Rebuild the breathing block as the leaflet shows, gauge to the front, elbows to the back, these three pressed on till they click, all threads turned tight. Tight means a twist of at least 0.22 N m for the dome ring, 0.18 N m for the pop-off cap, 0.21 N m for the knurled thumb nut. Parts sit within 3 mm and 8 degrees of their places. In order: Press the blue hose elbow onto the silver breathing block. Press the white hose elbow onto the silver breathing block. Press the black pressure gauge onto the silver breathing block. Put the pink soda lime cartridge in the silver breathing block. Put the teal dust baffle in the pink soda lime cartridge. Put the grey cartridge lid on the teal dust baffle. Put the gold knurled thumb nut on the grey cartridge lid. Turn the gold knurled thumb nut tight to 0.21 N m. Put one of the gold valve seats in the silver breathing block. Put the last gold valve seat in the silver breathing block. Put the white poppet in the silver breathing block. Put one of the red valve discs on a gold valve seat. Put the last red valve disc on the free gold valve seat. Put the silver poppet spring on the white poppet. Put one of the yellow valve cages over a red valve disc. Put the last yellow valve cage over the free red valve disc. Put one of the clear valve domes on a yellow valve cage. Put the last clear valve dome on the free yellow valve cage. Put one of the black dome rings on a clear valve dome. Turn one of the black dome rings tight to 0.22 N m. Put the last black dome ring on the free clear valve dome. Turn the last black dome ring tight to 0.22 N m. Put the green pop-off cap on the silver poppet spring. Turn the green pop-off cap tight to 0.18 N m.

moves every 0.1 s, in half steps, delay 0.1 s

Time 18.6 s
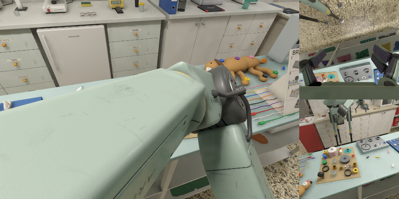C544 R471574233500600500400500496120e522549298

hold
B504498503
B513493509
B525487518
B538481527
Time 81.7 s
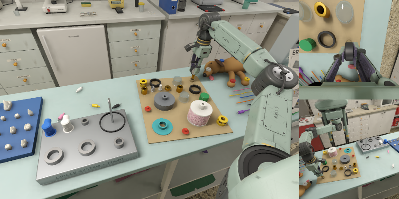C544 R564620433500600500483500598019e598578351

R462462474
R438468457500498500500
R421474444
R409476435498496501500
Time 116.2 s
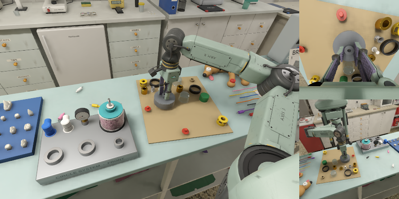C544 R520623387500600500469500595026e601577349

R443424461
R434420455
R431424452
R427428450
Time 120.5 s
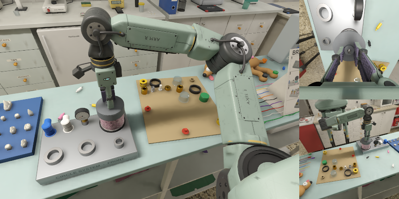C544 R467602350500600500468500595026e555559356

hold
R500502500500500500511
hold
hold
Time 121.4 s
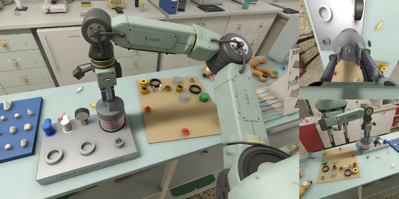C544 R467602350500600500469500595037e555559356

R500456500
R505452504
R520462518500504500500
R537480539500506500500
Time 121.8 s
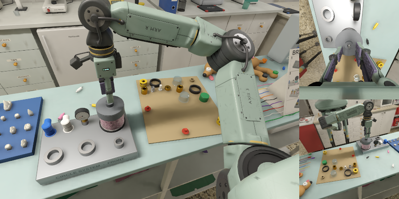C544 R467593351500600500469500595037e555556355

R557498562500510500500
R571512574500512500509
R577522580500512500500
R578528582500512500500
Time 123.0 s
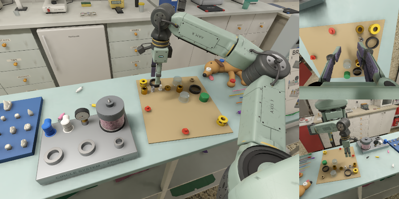C544 R512609397500600499494501600046e587569354

R567554572502512499500
R562558566502510499500
R543556547502506499500
R525552527502504499500
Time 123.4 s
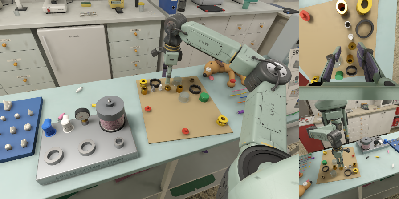C544 R525620411500600499501501600046e592575354

R512544512
R504534502
R500520500
hold
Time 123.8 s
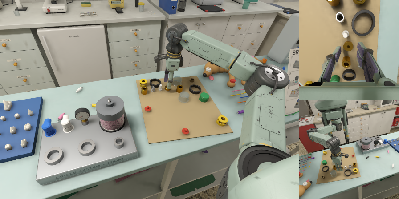C544 R528629413500600500503500600046e594580354

hold
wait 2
R498510497
R499520494
R500528496
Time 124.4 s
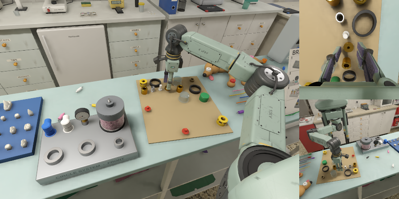C544 R527631413501600500503500600046e594581354

R500524500
R500516500
hold
hold
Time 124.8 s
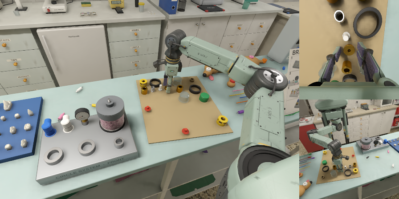C544 R527635413501600500502500600046e595583354

R500500500500500500479
hold
hold
hold
hold
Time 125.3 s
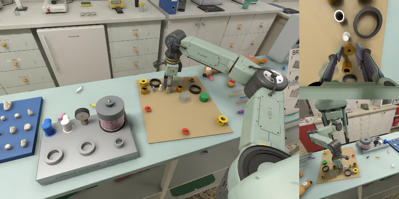C544 R527635413501600500502500600034e595583354

hold
hold
R500500500498500501493
R500500500498500501504
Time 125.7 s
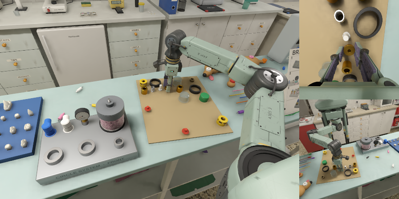C544 R527635413501600500502500600031e595583354

hold
hold
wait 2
R500486500
R500470500
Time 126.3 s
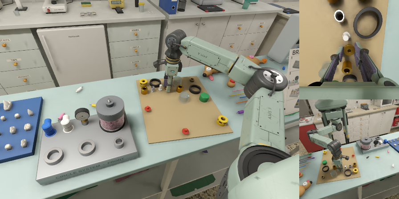C544 R527635413500600499502501600031e595583354

R500452500
R495444496502498499500
R483440482500488500500
R468444468500476500500
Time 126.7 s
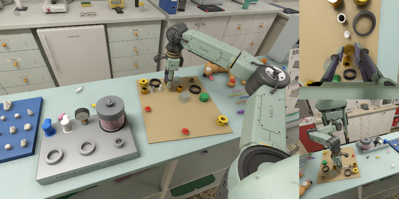C544 R527626412500600500502500600031e594579354

R456448456500468500500
R449450449500462500500
R449454444500462500500
R450460446500462500500
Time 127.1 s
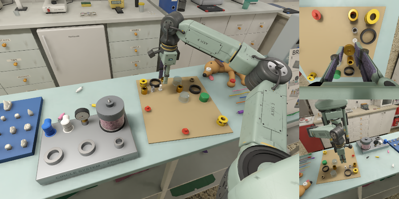C544 R519615404500600500480500598031e591573353

R447462445500460500500
R447462445498460501500
R448466447498462501500
R448466447498462501500
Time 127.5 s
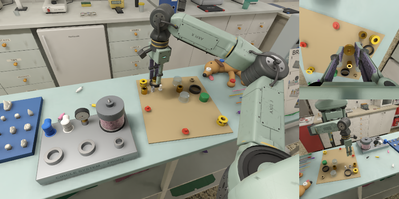C544 R508607392500600501453499588031e586570354

R447468445500462500500
R447470445500462500500
R447470445500460500500
R448472447499460498500
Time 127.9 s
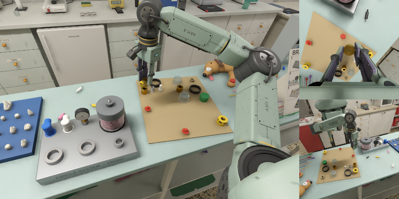C544 R497600381500600500431499572031e579567356

R448472447500462500500
R447474448500462500500
R447476445498460501500
R447478445498460501500
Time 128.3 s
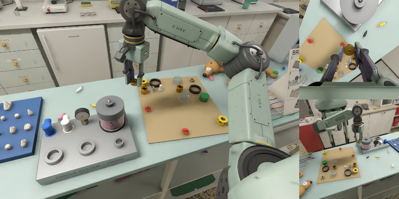C544 R486594370500600501413500550031e570564357

R448480447500462500500
R448482447500462500500
R448488447500462500500
R452496449500464500500
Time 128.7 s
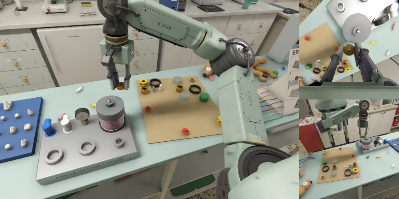C544 R475590358500600500403500523031e558562358

R465508465500474500500
R482516481498486501500
R494512494
hold
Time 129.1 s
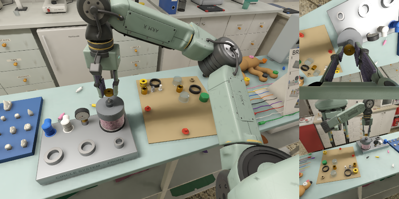C544 R467591350500600500400500504031e551563358

R500500500500500500500
hold
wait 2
R498504501
R498506501
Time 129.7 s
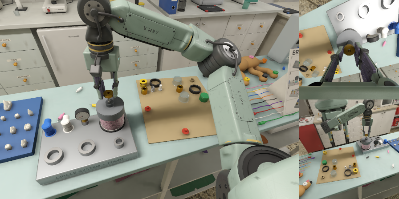C544 R467591350500600500400500503031e551563358

R498508501
R500508500
R500508500
R500508500
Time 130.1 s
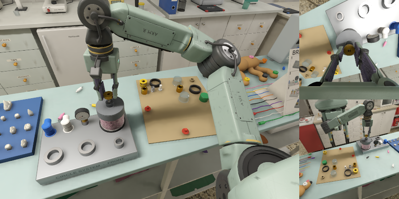C544 R467593350500600500400500503031e551564359

R500508500
R500508500
R500508500
R500510500
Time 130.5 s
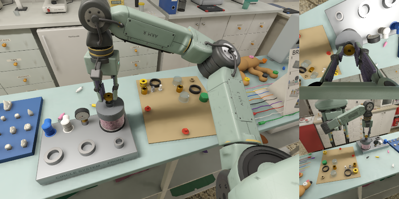C544 R467595350500600500400500503031e551565359

R500510500
R500506500
hold
R501502502
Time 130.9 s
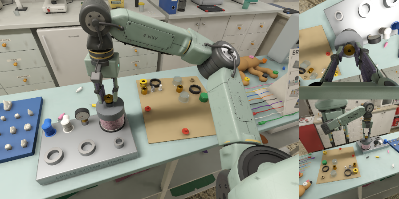C544 R466596350500600500400500503031e551566359

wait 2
R501502502500522500500
R501502502500550500500
R501502502500580500500
R501502502500602500500
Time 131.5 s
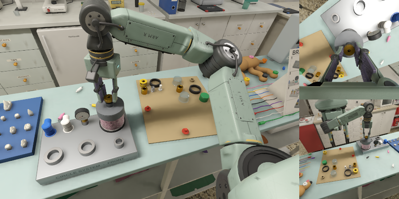C544 R466596350500600500403500526031e552564359

R501502502500612500500
R501502502501614497500e510468485
R501502502501616497500e503486494
R503502501499618498500e500502500
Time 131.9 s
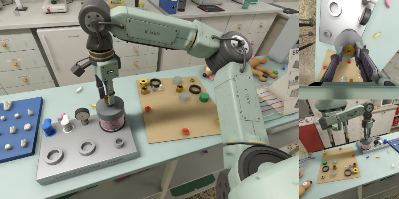C544 R466596350500600500450500587031e554557356

R503502501500618500500e502500499
R503502501499616498500e502498499
R503502501499616498500e502496499
R503502501499614498500e499504503
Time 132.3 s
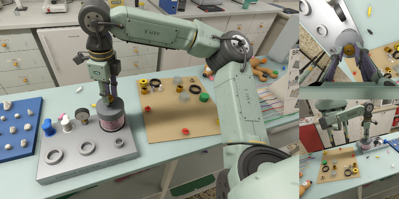C544 R466596350500600500532500595031e554557355

R503502501500614500500e501504502
R503502501500616500500e501506502
R503502501497616499500e503498498
R503502501497614499500e503500501
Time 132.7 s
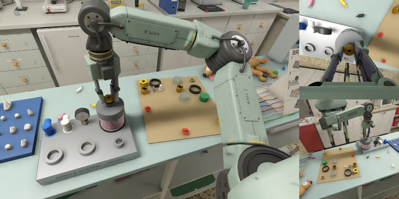C544 R466596350500600501591500542031e554557355

R503502501500616500500e502504503
R503502501500614500500e503500501
R503502501500616500500e502498499
R503502501500612500500e503496498
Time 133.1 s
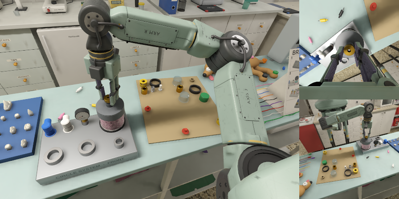C544 R466596350500600500592500461030e554557355

R503502501500592500500
R503502501500566500500
R503502501499538498500
hold
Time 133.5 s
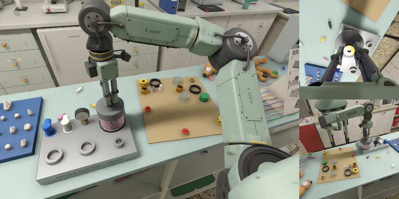C544 R466597350500600500555500417030e555554354

hold
hold
R500500500500500500500
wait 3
R500500500500500500510
R500500500500500500509
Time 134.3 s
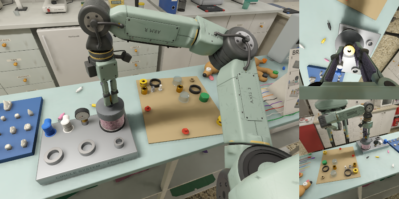C544 R466597350500600500553500415030e555554354

hold
hold
R500500500500492500500
R503502501500470500500
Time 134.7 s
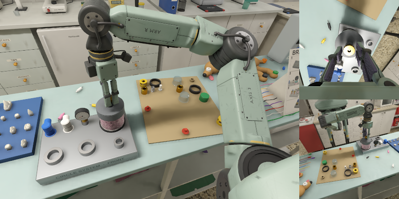C544 R466597350500600500553500415040e555554354

R503502501500444500500
R500502500500416500500
R500500500500396500500
R500500500500386500500e484546521
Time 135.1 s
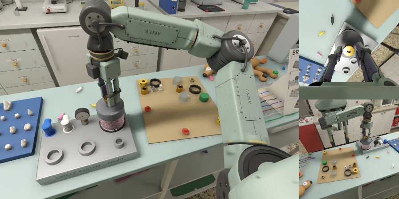C544 R467597350500600500580500440040e555557356

R500500500500386500500
R500502500500384500500e490524510
R500500500502388499500e497504502
R500500500502386499500e500498500
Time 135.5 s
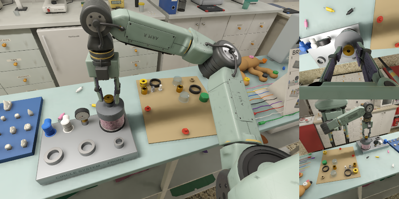C544 R467597350500600500598500518040e552565359

R500500500500386500500e500502500
R500500500500388500500e502498499
R500500500500384500500e500500500
R499500498500386500500e502498499
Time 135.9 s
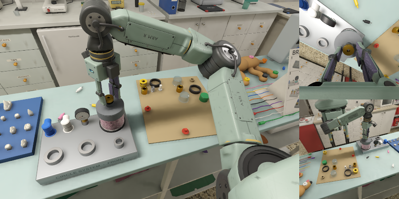C544 R467597350500600500554500584040e552565359

R499500498500388500500e500502500
R500500500500386500500e498508504
R500500500500386500500e501502502
R500500500500386500500e503502501
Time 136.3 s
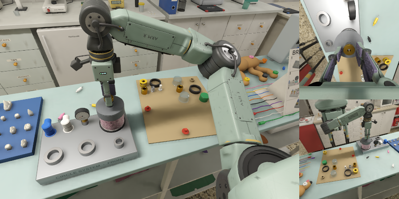C544 R467597350500600500474500597040e551566359

R500500500500386500500e503496498
R500500500500388500500e500502500
R500500500500386500500e502498499
R500500500500386500500e500500500
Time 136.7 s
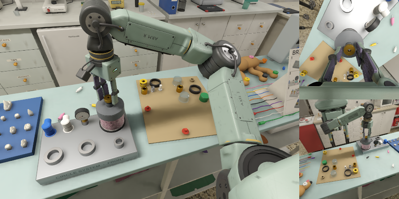C544 R467597350500600500411500546040e552566359

R500500500500388500500e502496499
R500500500500386500500e498502501
R500500500500386500500e502498499
R500500500500386500500e500502500
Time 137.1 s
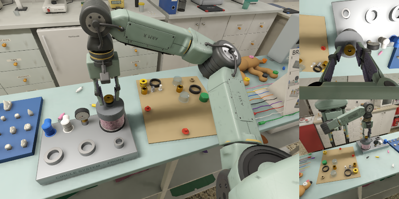C544 R467597350500600500406500466040e552565359

R500500500500394500500e503494498
R498500501500418500500
R500500500500442500500
R500502500500472500500
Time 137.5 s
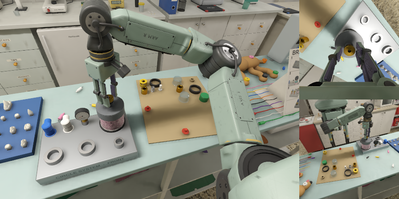C544 R467597350500600500453500412040e552565359

hold
hold
R500498500500500500487
hold
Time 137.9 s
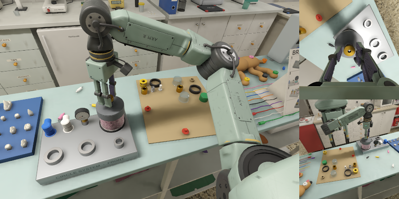C544 R467597350500600500465500406040e551567360

hold
hold
hold
hold
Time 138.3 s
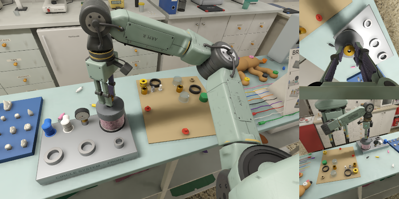C544 R467597350500600500465500406031e551567360

R501500502500502500494
hold
R500500500500508500500
R500500500500528500500
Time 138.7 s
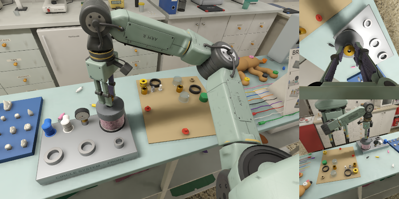C544 R467597350500600500464500407031e551567360

R500500500500554500500e510474490
R501500502500580500500
R501500502500598500500
R501502502500606500500
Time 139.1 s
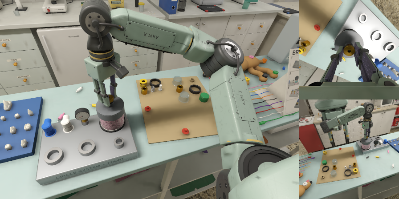C544 R467597350500600500434500425031e553562358

R501502502500608500500e507476489
R501502502500608500500e503488494
R501502502500606500500e502498499
R502502503500608500500e500498500
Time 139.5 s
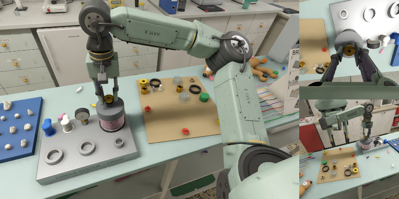C544 R467597350500600500400500493031e554557356

R502500503500610500500e500500500
R502502503499610498500e502498499
R502502503499608498500e500500500
R504502502499610498500e502498499
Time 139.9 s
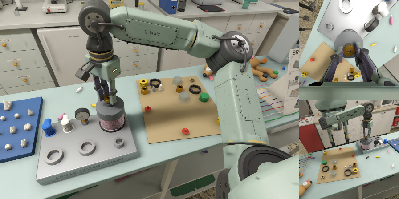C544 R466597350500600500423500564031e554557355

R504502502499610498500e498508504
R504502502499608498500e500500500
R504502502499608498500e498502501
R504502502499606498500e501496497
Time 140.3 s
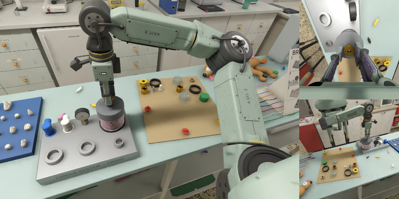C544 R466597350499600500492500600031e555557355

R504502502499606498500e499504503
R505500501499606498500e499504503
R504500500499610498500e499506503
R504500500497608499500e502500499
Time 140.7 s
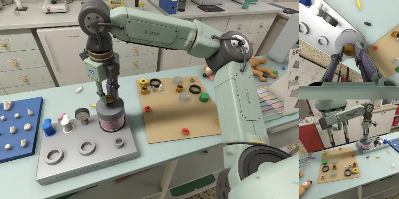C544 R466597350500600501564500577031e554557355

R504500500497610499500e501504502
R504500500499608498500e502498499
R504500500499608498500e501502502
R504500500500608500500e503496498
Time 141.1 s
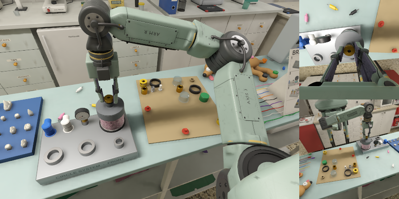C544 R466597350500600500599500510031e554557355

R502500499499608498500e500500500
R502500499499608498500
R502500499500600500500e506476487
R502500499500582500500e504490495
